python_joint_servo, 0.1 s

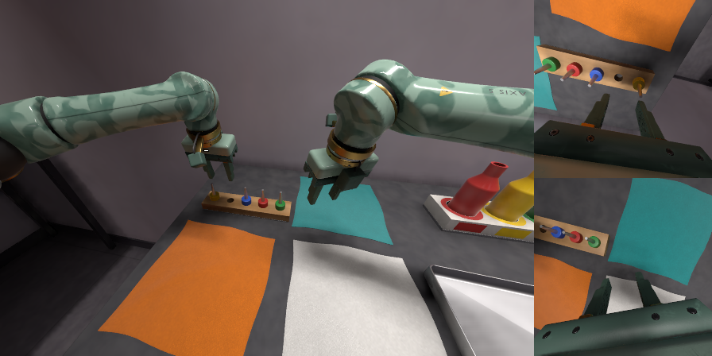R joints 126 24 -92 100 -114 101 18, 542 -42 983, 23 11 -97, 46 -89 1, 43. L joints 124 44 -95 98 125 -105 87, 597 221 968, 26 0 -97, 0 100 0, 47. Torso joints 184. Base. Camera 226 19 1234, 81 16 -57, 20 -98 0
right.servo_j([2.193, 0.411, -1.599, 1.745, -1.989, 1.758, 0.318])
right.gripper.move(0.043)
left.servo_j([2.162, 0.761, -1.654, 1.709, 2.181, -1.840, 1.527])
left.gripper.move(0.047)
torso.move(0.184)
base.move(0.000, 0.000, 0.000)

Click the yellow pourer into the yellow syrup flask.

right.servo_j([2.193, 0.412, -1.599, 1.745, -1.988, 1.757, 0.318])
left.servo_j([2.162, 0.759, -1.654, 1.708, 2.181, -1.840, 1.527])
base.move(0.000, 0.025, 0.000)
